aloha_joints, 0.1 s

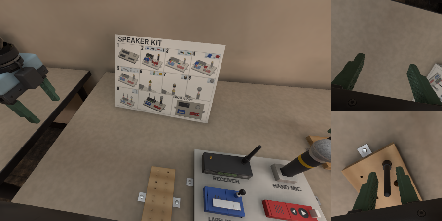R joints 109 68 -80 79 -94 89 -64, 529 -520 74, 0 0 -100, 97 -26 0, 30. L joints 133 73 -85 120 102 -103 -42, 415 360 212, 0 0 -100, 100 0 0, 69. Torso joints 365. Base. Camera 206 10 484, 66 9 -75, 13 -99 0
[2.318, 1.276, -1.490, 2.089, 1.775, -1.793, -0.728, 0.63, 1.894, 1.185, -1.391, 1.382, -1.642, 1.549, -1.120, 0.27, 0.365, 0.000, 0.000, 0.000]

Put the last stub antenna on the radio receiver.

[2.318, 1.276, -1.490, 2.089, 1.775, -1.793, -0.728, 0.63, 1.880, 1.184, -1.393, 1.379, -1.645, 1.531, -1.121, 0.27, 0.365, 0.000, 0.000, 0.000]
